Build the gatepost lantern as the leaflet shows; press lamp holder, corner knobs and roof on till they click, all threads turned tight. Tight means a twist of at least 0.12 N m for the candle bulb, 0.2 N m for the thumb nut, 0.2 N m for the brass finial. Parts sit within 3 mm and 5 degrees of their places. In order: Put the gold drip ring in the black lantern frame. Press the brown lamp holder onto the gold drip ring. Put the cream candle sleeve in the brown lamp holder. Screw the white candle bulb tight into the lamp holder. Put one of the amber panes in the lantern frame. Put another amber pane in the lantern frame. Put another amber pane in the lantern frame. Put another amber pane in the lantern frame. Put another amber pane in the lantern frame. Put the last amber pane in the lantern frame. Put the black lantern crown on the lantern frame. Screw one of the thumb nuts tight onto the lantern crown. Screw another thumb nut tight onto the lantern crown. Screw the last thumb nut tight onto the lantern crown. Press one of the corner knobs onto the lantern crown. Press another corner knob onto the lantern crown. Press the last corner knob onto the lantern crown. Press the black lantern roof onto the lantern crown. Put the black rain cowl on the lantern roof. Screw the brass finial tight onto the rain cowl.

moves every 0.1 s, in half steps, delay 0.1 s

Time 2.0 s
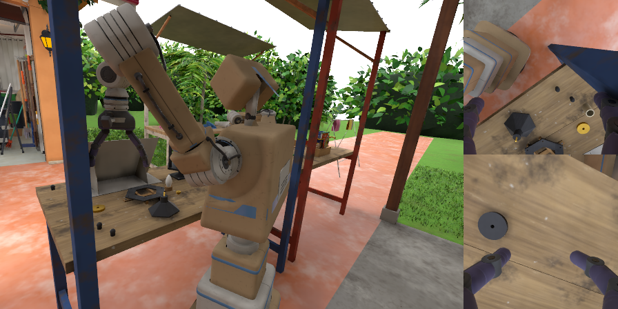C514 R508605565500600499461499408068t500457646i500542647e558525576 L426555405500600500402500480126t500570648i500426647e455484356

Lt500506498
Lt500508497
L498500494500498500500t500509496
Lt500510496
Lt500511496
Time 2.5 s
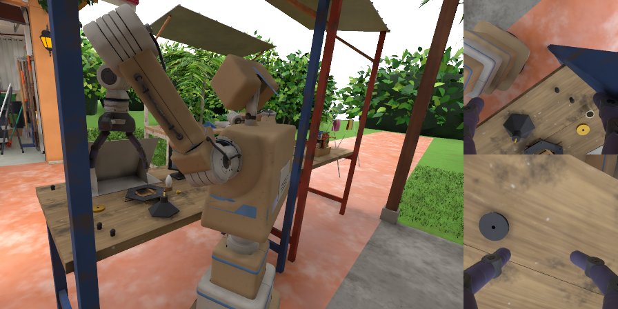C514 R508606565500600500461500408068t500457646i500542647e558526576 L426556404500600500402500480126t500570648i500426647e455484356

R501494496 Lt500512495
R498492494 Lt500512495
R499494496 Lt500513494
Lt500513494
Lt500514494
Lt500515493
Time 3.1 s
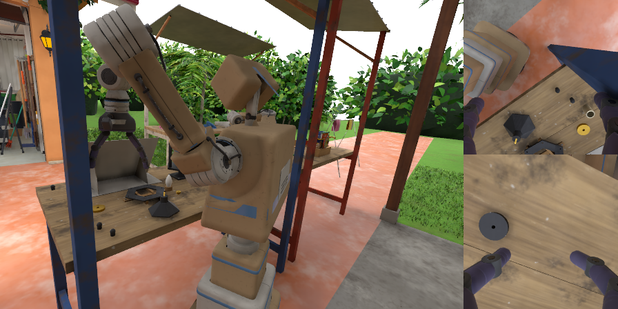C514 R508605565500600500461500408068t500457646i500542647e557525576 L426556405500600500402500480126t500571647i500426647e454485356

R499488496e502490499 L496490493e487502499
R499474496e501476498 L496476493t500516493e475500498
R501458496e504466499 L496460493e480482501
R503448497e504460499 L498446492t500518492e495462505
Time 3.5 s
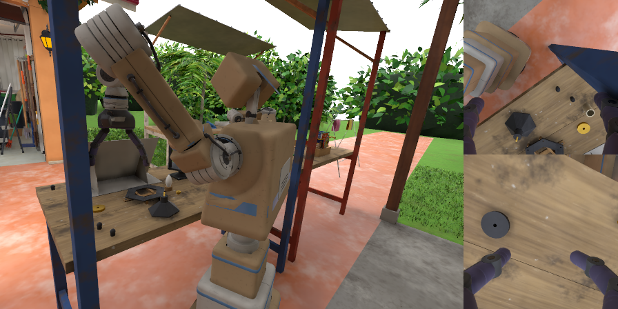C514 R508602565500600500461500408068t500457646i500542647e557523576 L426553405501600500402501480126t500570647i500426647e452485355

R503448497e502458499 L498442494t500519491e504452507
R501450496e500456500 L497446495499496504500e506452507
R499454496e500458500 L496452493t500519490e503454505
R499456496e500458500 L496454493e503456505
